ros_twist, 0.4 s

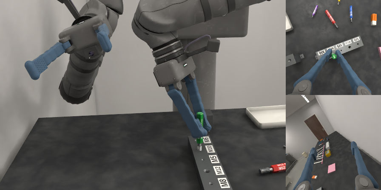R 637 -241 271, 100 0 -7, -2 -94 -34, 124. L 517 -9 75, 17 37 -91, 92 -40 0, 11. Camera 1231 -57 421, -93 -9 -35, -8 100 -4

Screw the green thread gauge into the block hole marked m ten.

right_twist: {linear: {x: 0.000, y: 0.000, z: 0.000}, angular: {x: 0.00, y: 0.00, z: 0.00}}
right_gripper: {position: 0.124}
left_twist: {linear: {x: 0.004, y: -0.002, z: 0.000}, angular: {x: 0.00, y: 0.01, z: -1.91}}
left_gripper: {position: 0.000}
